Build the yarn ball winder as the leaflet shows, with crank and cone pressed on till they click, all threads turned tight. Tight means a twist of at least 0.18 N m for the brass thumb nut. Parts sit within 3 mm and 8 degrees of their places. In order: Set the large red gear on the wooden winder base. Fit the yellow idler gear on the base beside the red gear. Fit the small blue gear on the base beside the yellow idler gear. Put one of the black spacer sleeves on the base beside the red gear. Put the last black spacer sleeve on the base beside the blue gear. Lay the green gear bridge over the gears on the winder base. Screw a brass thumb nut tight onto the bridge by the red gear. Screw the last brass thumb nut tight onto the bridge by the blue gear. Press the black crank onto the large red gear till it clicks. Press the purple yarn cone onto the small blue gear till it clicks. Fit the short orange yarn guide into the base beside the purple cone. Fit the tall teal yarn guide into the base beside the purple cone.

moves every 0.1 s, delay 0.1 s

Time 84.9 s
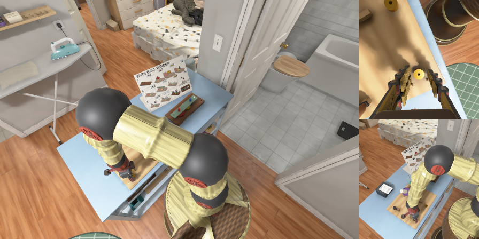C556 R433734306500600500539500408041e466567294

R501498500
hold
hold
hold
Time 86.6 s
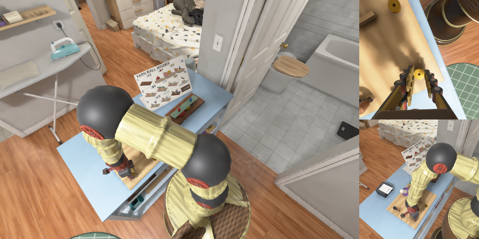C556 R433730306500600500541500409024e468564293

R514471523500480500500
R519479530500473500500
R521486534500470499500
R522490535500469499500
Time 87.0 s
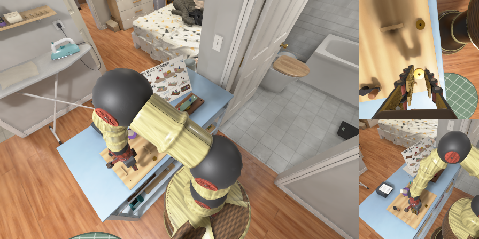C556 R438719317499600500567500426024e478556296

R521493536501469499500
R522495536501469500500
R522496536501469500500
R523496536501469500500
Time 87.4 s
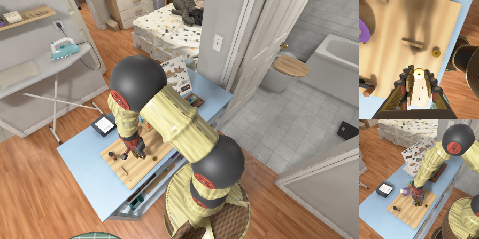C556 R447717332499600500593501462024e485554303

R522496537501469499500
R522496537501468499500
R522496536501468499500
R522496536501469500500
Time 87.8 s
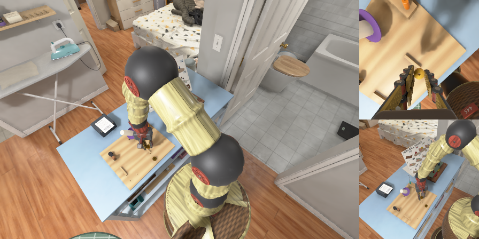C556 R456716347500600500600500507024e490554310

R522496537500469500500
R523496537500469500500
R522496536501469499500
R522497536501469499500
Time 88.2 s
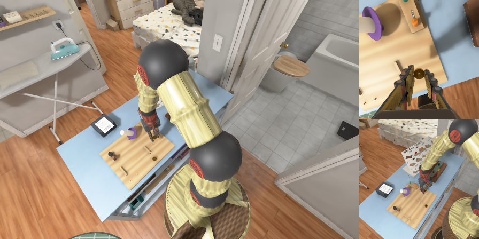C556 R465715362499600499586501550024e495555318

R521497536501469500500
R522496536501469500500
R522496536501469500500
R522496536501469500500
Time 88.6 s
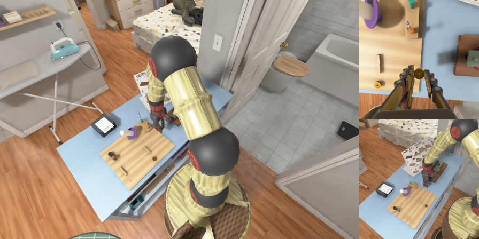C556 R475713379499600499551501586024e501557326

R521496536501469500500
R521496536501469499500
R521497535501469499500
R521498535501469500500
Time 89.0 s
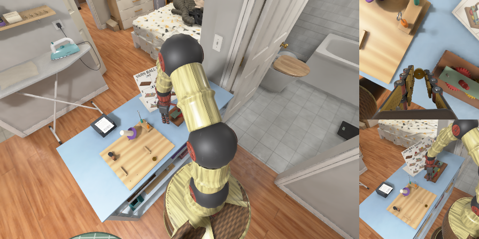C556 R483713392500600499513501599024e505560332

R521500535501469500500
R520502533501471500500
R516506526501477500500
R510509517501484500500
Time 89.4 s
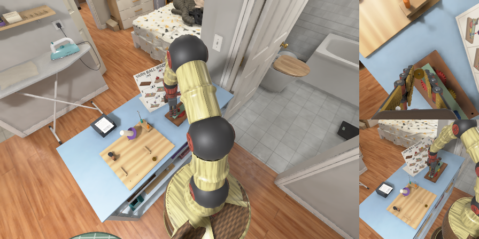C556 R491714407499600499471500596024e509564340

R505507507
R501501501501498499500
hold
hold
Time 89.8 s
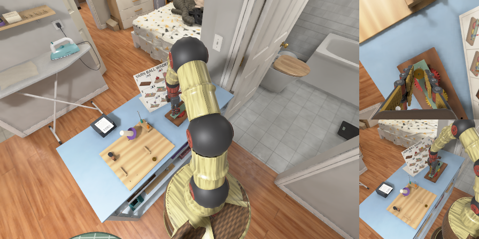C556 R493716410500600500461500592024e510567343

hold
hold
hold
R499498497
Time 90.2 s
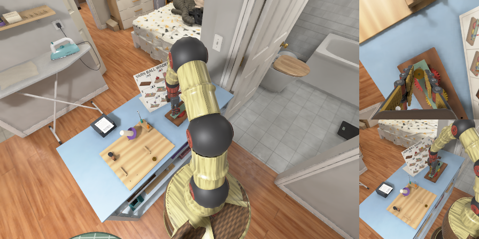C556 R493716410500600500461500592024e510567344

R499498497
hold
hold
hold
R499500499
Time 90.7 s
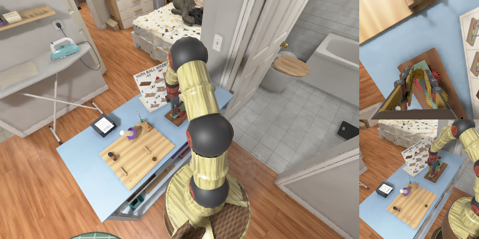C556 R493716410500600500461500592024e510567344

R499503499
R499504498
R499504498
R499503498
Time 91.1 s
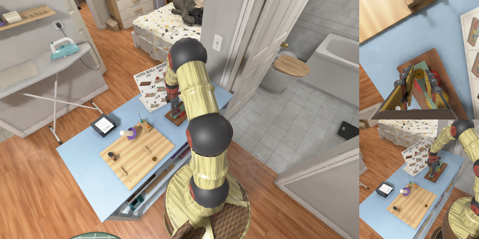C556 R492719410500600500461500592024e509569344

R500503498
R500503499
R500503499
R500503499
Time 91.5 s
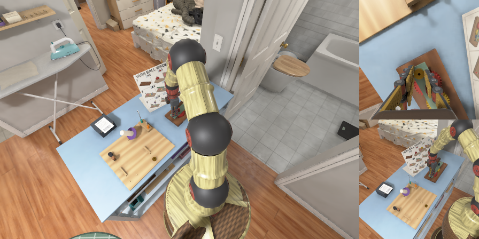C556 R492721410500600500461500592024e509570346

R500503499
R500503499
R500503499
R500498499
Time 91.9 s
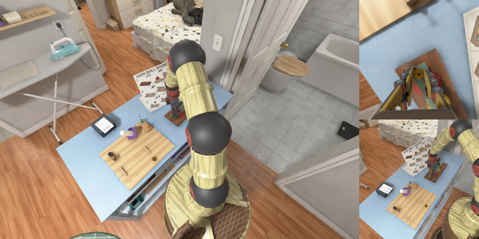C556 R492722410500600500461500592025e509571346

hold
hold
hold
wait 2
R500498499500521500507
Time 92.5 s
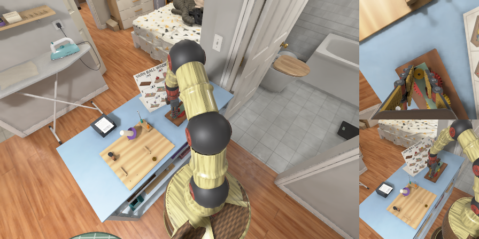C556 R492722410500600500461500592024e509571346

R500498499500542500500
R500498499500552500500
R500498499500553500500
R500498499500553500500
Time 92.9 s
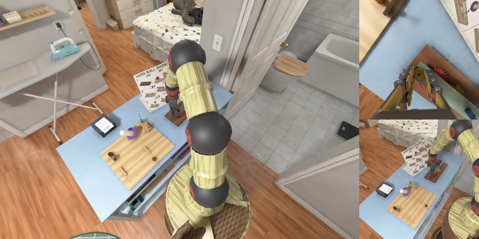C556 R492722410500600500509500600025e509571346

R500498499500550500500
R500498499500538500500
R500498499500525500500
R500498499500519500500
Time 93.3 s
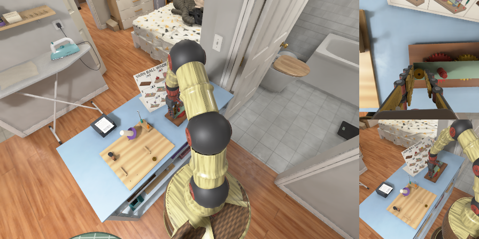C556 R492722410499600500573501568025e509571346

R500498499500517500500
R500498499500517500500
R500498499500520499500
R500498499500532499500
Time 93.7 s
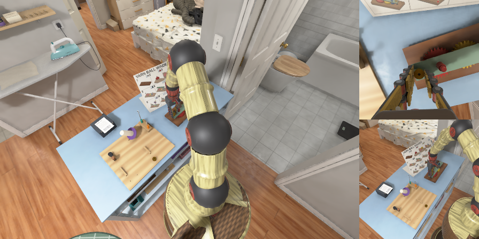C556 R492722410499600500588501547025e509571346

R500498499501544500500
R500498499501551500500
R501498499501552500500
R501498499500552500500
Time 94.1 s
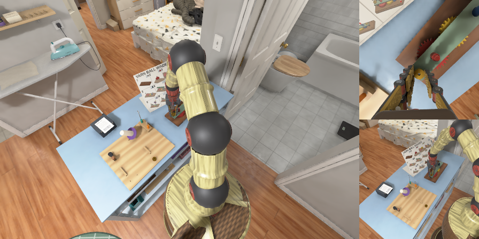C556 R492722410500600500600500494025e509571346

R501498499500550499500
R501498499500539499500
R501498499500526500500
R501498499500519500500
